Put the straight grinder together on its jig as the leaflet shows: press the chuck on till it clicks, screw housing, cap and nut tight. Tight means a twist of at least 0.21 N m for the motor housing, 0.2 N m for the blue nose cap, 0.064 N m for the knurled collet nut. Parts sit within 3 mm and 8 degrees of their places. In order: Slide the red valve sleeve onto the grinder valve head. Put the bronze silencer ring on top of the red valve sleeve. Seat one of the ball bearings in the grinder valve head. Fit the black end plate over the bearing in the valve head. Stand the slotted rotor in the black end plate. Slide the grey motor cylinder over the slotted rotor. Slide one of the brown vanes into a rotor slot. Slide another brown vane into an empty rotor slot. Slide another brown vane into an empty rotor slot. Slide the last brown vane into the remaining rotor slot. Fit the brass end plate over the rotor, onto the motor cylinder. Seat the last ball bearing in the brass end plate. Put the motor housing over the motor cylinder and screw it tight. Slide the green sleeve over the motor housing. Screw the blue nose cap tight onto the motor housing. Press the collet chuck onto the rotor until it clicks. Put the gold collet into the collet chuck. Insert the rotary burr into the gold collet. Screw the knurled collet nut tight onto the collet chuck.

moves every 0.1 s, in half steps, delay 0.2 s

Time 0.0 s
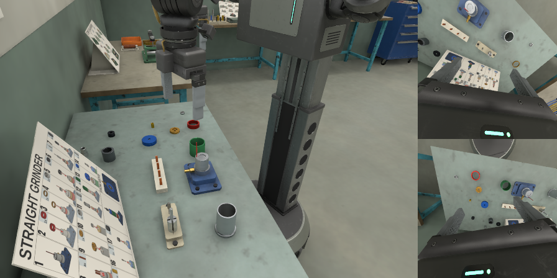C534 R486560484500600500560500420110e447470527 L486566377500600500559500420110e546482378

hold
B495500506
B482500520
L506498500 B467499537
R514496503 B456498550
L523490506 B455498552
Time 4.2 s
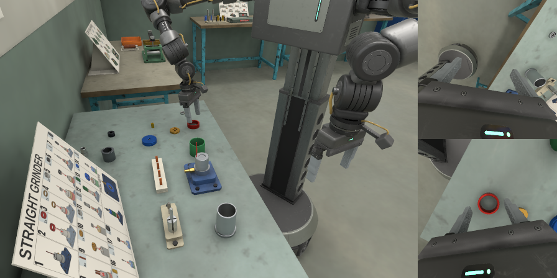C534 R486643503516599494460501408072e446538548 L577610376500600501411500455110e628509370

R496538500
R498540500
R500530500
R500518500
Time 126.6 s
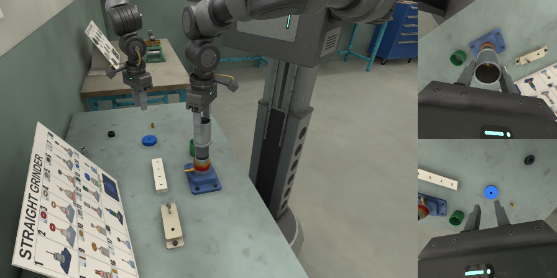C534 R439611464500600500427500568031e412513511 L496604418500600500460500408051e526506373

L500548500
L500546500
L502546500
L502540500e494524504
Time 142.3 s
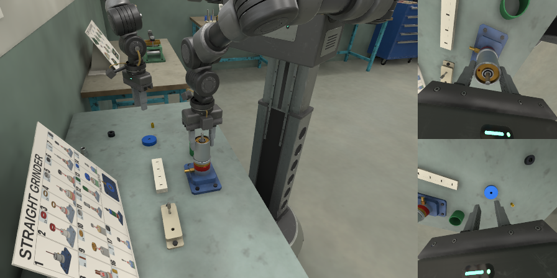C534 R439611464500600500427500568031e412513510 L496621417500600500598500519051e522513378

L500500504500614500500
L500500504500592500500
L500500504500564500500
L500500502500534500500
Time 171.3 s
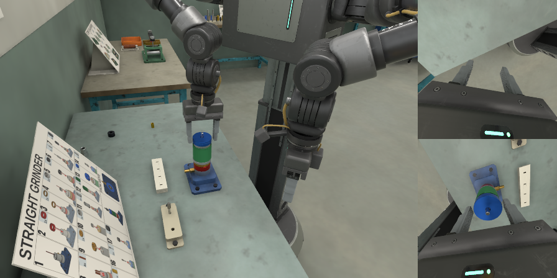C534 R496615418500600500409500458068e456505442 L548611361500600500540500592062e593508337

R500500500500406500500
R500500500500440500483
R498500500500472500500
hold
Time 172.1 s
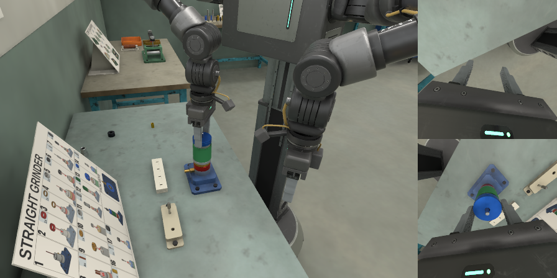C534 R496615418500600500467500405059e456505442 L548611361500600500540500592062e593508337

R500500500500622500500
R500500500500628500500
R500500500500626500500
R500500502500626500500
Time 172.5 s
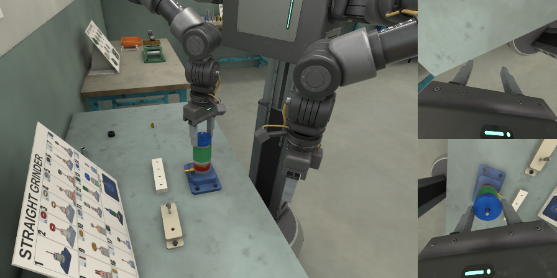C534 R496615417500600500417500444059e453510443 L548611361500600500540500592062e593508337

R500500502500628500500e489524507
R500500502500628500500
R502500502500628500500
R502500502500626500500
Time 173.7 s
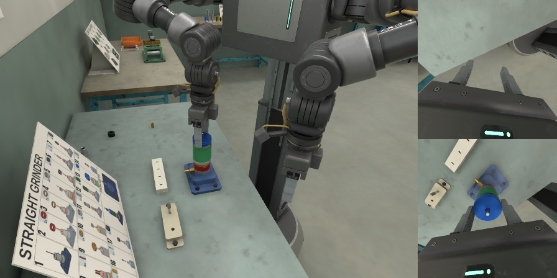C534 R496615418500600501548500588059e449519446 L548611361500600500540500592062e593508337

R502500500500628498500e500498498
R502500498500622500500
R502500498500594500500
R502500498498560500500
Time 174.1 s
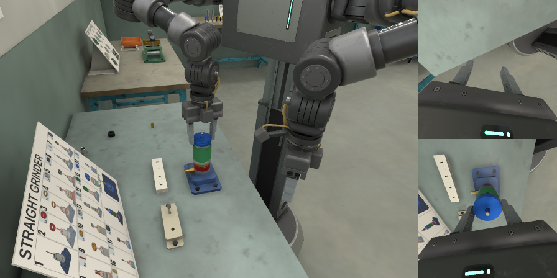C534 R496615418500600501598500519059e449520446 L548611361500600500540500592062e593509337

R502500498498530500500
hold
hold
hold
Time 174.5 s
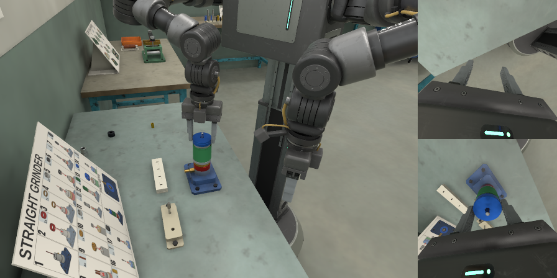C534 R496615418500600500598500481059e449522446 L548611361500600500540500592062e593508337

R500500498500498500510
R500500498500498500509
hold
hold
R500500500
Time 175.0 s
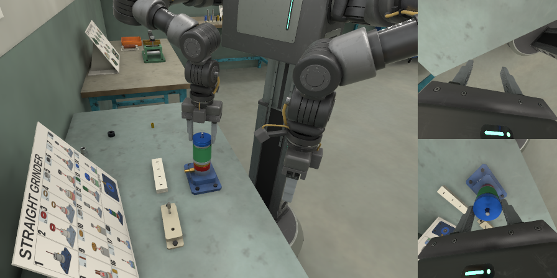C534 R496615418500600500598500481066e449522446 L548611361500600500540500592062e593508337

hold
R500500502500476500500
R500500502500434500500e504482498 Le500502500
R500500500500398500500
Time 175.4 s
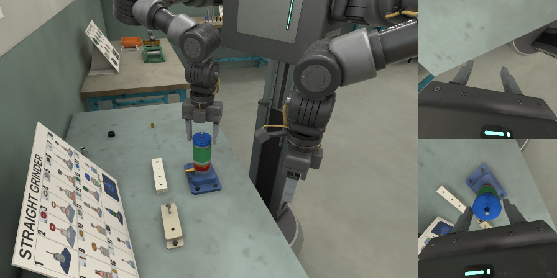C534 R496615418500600500598500482068e449522446 L548611361500600500540500592062e593508337

R500498500500386500500
R500500500500384500500
R500500500500386500500e506476494
R500500500500384500500
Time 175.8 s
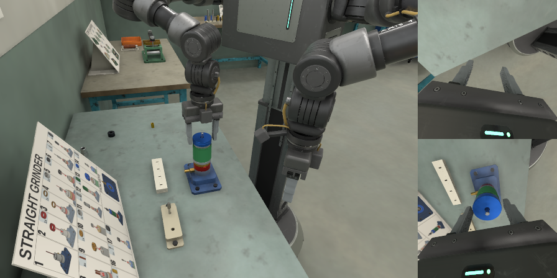C534 R496615418500600501588500548068e450518445 L548611361500600500540500592062e594509337

R500498502500384500500e511474493
R500498502500382500500
R500500500500386500500e511472493
R500500500500386500500
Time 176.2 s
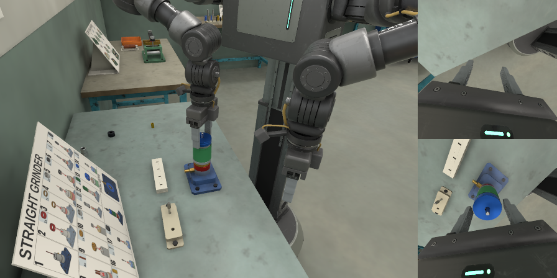C534 R496615418500600501525500597068e452513444 L548611361500600500540500592062e594509337

R500500500500384500500
R500500500500382500500
R500500500500384500500e515474493
R500498500498384500500e508480497
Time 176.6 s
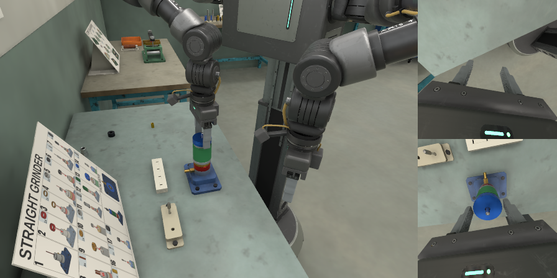C534 R496615418499600501447499585068e455508442 L548611361500600500540500592062e593509337

R500498500498384500500e502494500
R500500502500384500500
R498500500500386500500e496500502
R498500500500384500500
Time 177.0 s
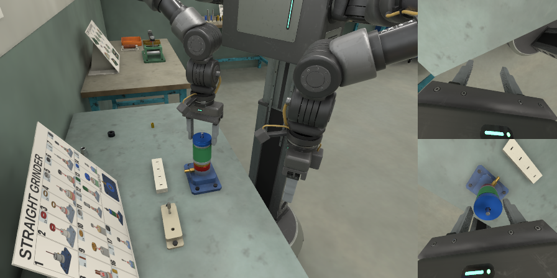C534 R496615417499600500402500520068e456505442 L548611361500600500540500592062e593509337

R500500500500384500500e500498500
R500500500500384500500e494504502
R502500500500386500500
R500500500500400500500
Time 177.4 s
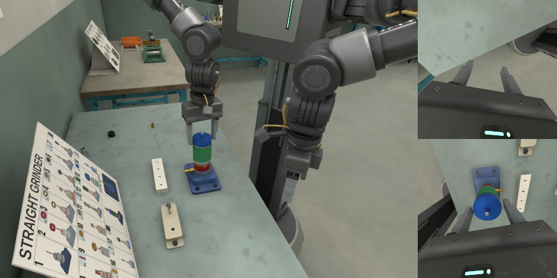C534 R496615418500600500418500443068e456505442 L548611361500600500540500592062e593509337

R500498502500428500500e502492500
R500498500500458500484
R500500500e494508502
R500500500
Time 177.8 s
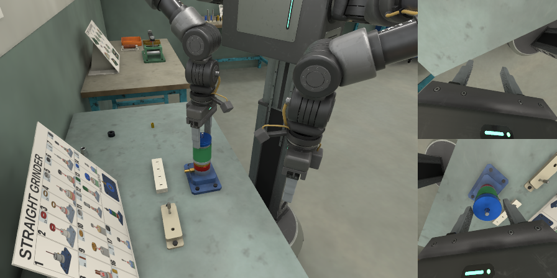C534 R496615418500600500466500406068e456504442 L548611361500600500540500592062e593509337

hold
R500500500500526500500
R500500500500574500491
R500500500500612500500
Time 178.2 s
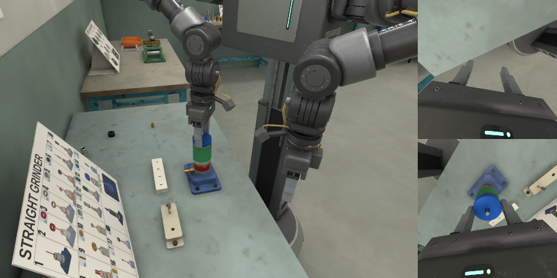C534 R496615418500600500469500405059e456506442 L548611361500600500540500592062e594509337

R500500500500624500500
R500500500500626498500e487522507
R500500502500628498500
R500500502500626500500
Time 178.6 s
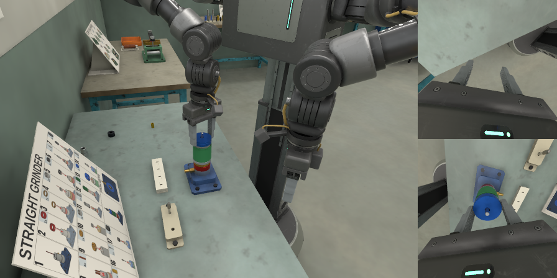C534 R496615417500600500412500452059e453511443 L548611361500600500540500592062e594509337

R500500502500626500500
R502500502500628498500
R502500502500628498500e490524505
R502500502500626498500
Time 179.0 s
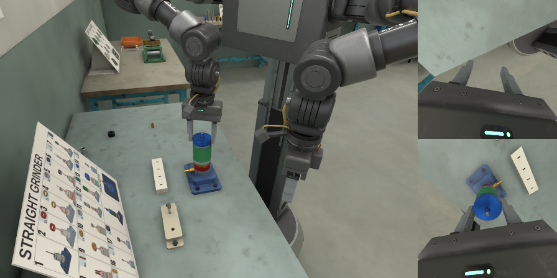C534 R496615417499600500407499538059e450516445 L548611361500600500540500592062e593509337

R502500502500628498500
R502500500500628498500e494510504
R502500500500626498500e502498498
R502500500500626500500
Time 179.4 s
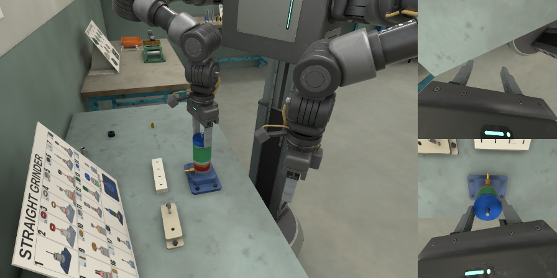C534 R496615418499600500471499596059e449520446 L548611361500600500540500592062e594509337

R502500500500626500500e500502500
R502500500498628498500e496498502
R502500500498628500500
R502500500500628500500e502500498
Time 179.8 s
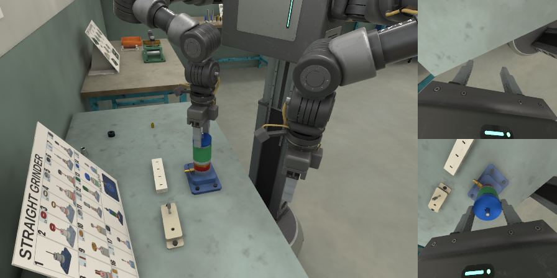C534 R496615418500600501555500583059e449520446 L548611361500600500540500592062e593509337

R502500498500626500500e500500500
R502500498500610500500
R502500498498576500500e498512502
R502500498498544500500
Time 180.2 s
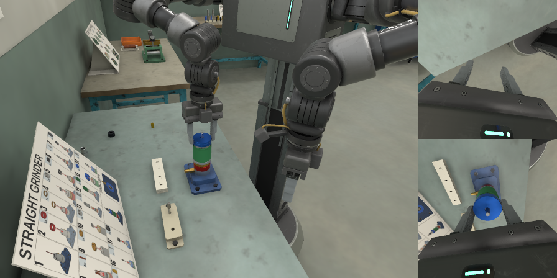C534 R496615418500600501599500510059e449521446 L548611361500600500540500592062e594509337

hold
hold
R500500498500500500500
hold
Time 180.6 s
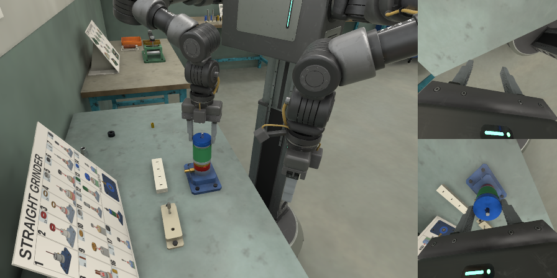C534 R496615418500600500598500483059e449522446 L548611361500600500540500592062e593509337

hold
R500500498500498500510
hold
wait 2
R500500502500492500500
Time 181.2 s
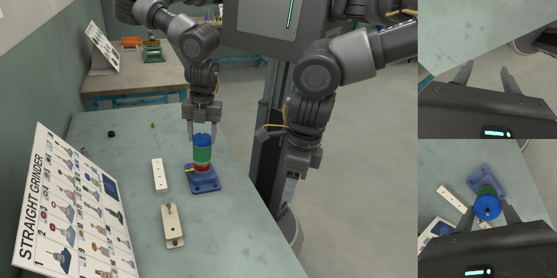C534 R496615418500600500598500483069e449522446 L548611361500600500540500592062e593509337

R500500502500454500500
R500500502498410500500e506480494
R500500500500384500500
R500498500500378500500
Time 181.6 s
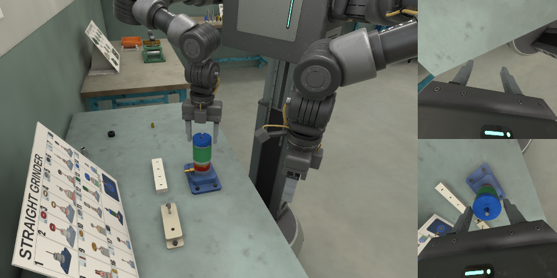C534 R496615418500600500600500503069e449520446 L548611361500600500540500592062e593509337

R500498500500378500500e507472493
R500500500500378500500
R500500500500378500500
R500500502500380500500
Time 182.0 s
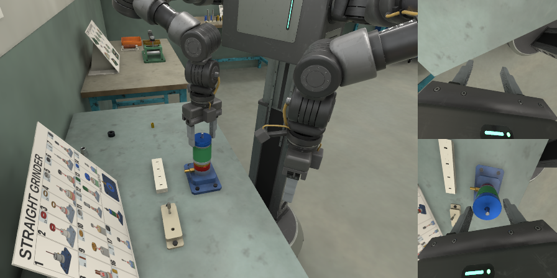C534 R496615418500600500564500577069e451515444 L548611361500600500540500592062e593508337

R500500500498378500500e513472493
R500500500498378500500
R500498500500378500500
R500498502500380500500
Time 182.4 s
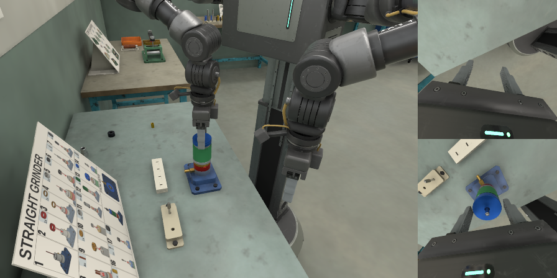C534 R496616417500600500484500599069e453510443 L548611361500600500540500592062e594509337

R500500502500380500500e515474493
R500500500500378500500e510488495
R500500498500378500500
R500500500500380500500e500498500
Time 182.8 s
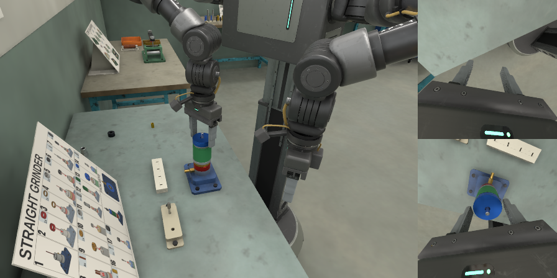C534 R496615418500600500416500554069e456506442 L548611361500600500540500592062e594509337

R498500500498380500500e496502502
R500500500498380500500
R500500500500378500500e500502500
R500498500500378500500
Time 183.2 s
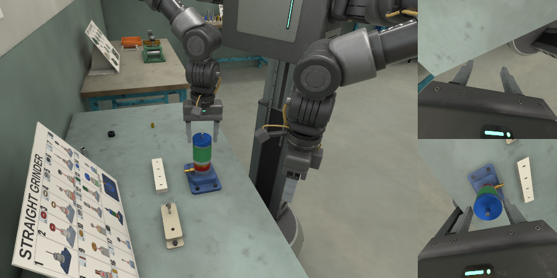C534 R496616417500600500404500472069e456506442 L548611361500600500540500592062e594509337

R500500500500378500500e494506502
R500500502500384500500e494506502
R500500502500410500500
R498500500500442500483
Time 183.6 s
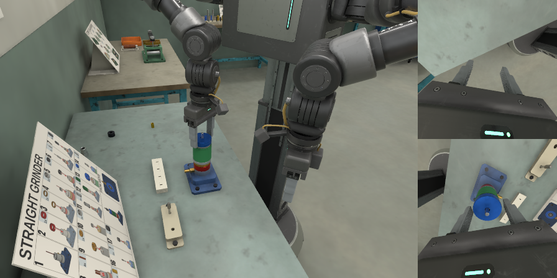C534 R496615417500600500457500410069e455506442 L548611361500600500540500592062e594509337

R500500500500472500500
hold
R502498500500498500500
hold
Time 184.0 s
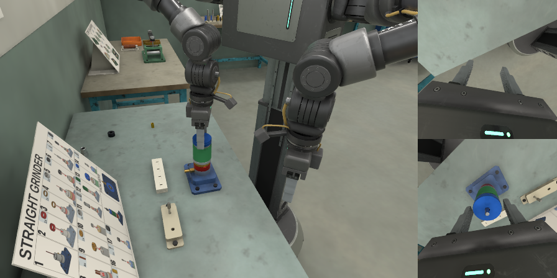C534 R496616418500600500492500400059e456505442 L548611361500600500540500592062e593509337

hold
R500498500500508500500
R500500500500548500490
R500500500500594500500
R500500500500618500500
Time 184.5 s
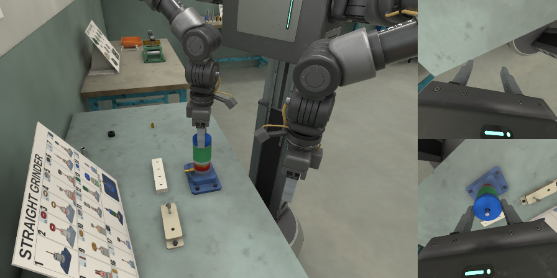C534 R496616418500600500488500401059e455506442 L548611361500600500540500592062e593509337

R500500500500624500500
R500500500500626500500
R500500500500624500500e487524507
R500500500500624500500
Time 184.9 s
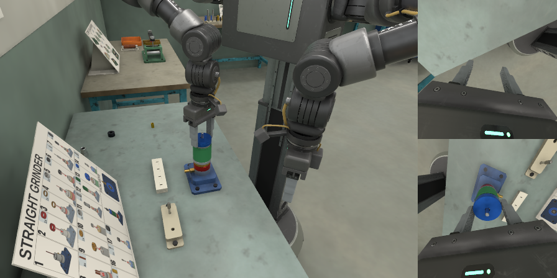C534 R496616417500600500419500441059e452512443 L548611361500600500540500592062e594509337

R500500502500624500500
R500500502500626500500e491520507
R502500502500624500500
R502500502500624500500
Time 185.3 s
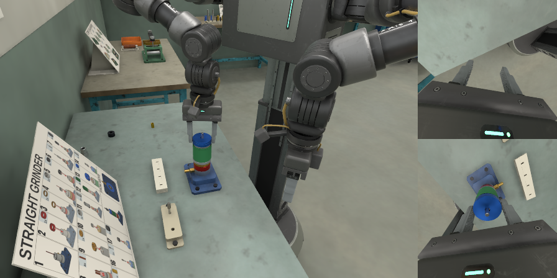C534 R496616417500600500403500523059e450517445 L548611361500600500540500592062e594509337

R502500500500624500500
R502500500500624500500e500504500
R502500500500624500500e498494502
R502500500500624500500
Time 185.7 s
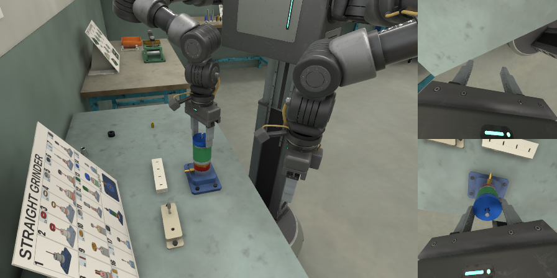C534 R496616418500600500455499589059e449520446 L548611361500600500540500592062e594509337

R502500500500624500500e500496500
R502500500500624498500
R502500500500620500500e498508502
R502500500500606500500e500502500
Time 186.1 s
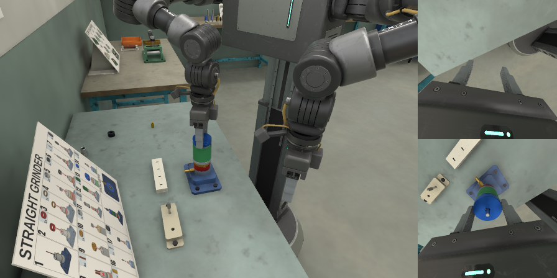C534 R496616418500600501539500592059e449520446 L548611361500600500540500592062e593509337

R502500500500588500500e500486500
R502498500498572500500
R502498498500560500500
R502498498500550500500
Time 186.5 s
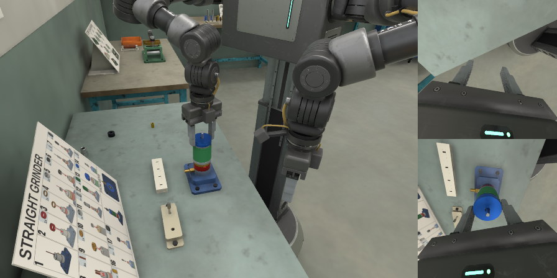C534 R496616418500600501589500545059e449520446 L548611361500600500540500592062e594509337

R502498498498542500500
R502498498498532500500
R502498498498524500500
R502498498500514500500
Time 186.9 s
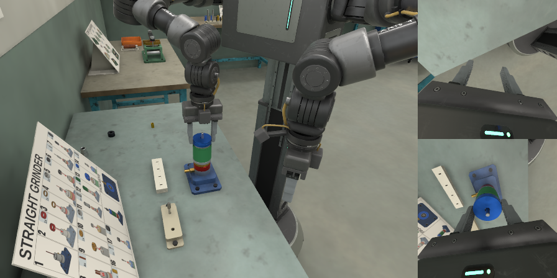C534 R496616418500600501599500514059e449522446 L548611361500600500540500592062e594509337

hold
hold
R502498498498502500510
hold
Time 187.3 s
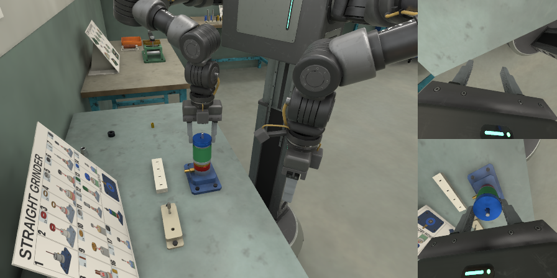C534 R496616418500600501600500507059e449522446 L548611361500600500540500592062e594509337

hold
R500498500500502500500
R500496500
R498474500e500474498
R498448500e500438498 Le500502500
